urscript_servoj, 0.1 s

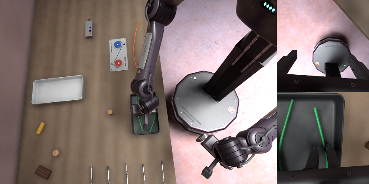R joints 30 22 -57 61 -37 -55 29, 508 -175 826, 22 -17 -96, 79 -55 27, 15. L joints -6 -2 -7 104 -14 -99 21, 415 155 972, 0 0 -100, 0 -100 0, 110. Torso joints 945. Base. Camera 574 11 1759, -15 -28 -95, -73 68 -9
servoj([0.5224, 0.3843, -1.0009, 1.0697, -0.6535, -0.9561, 0.5030]) # right
rq_move(220) # right
servoj([-0.0988, -0.0269, -0.1226, 1.8222, -0.2464, -1.7311, 0.3626]) # left
rq_move(0) # left
set_torso([0.945])
set_base([0.000, 0.000, 0.0000])

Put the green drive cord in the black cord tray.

servoj([0.5401, 0.3539, -1.0013, 1.0344, -0.6492, -0.9590, 0.4943]) # right
set_base([0.000, 0.000, 0.0001])
